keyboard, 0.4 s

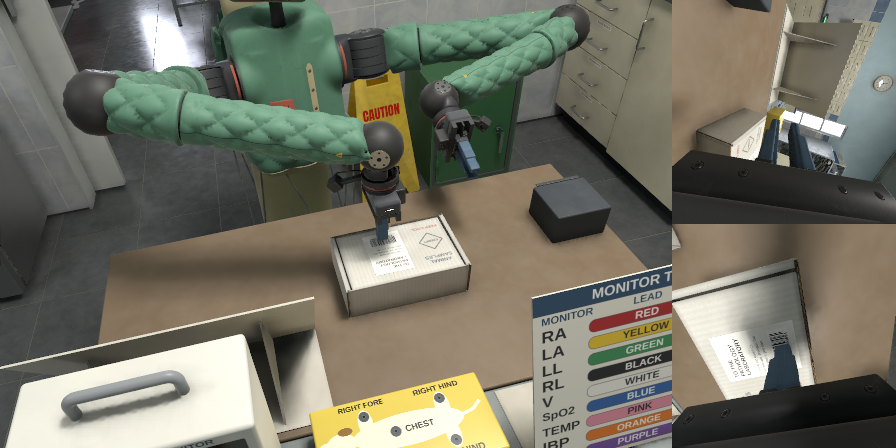R 31 738 790, 0 100 0, -22 0 98, 0. L 224 670 887, 20 26 -94, 5 -97 -25, 14. Base. Camera 832, -6 67 74, 100 8 0

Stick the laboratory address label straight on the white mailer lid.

L> d1 f1 s1
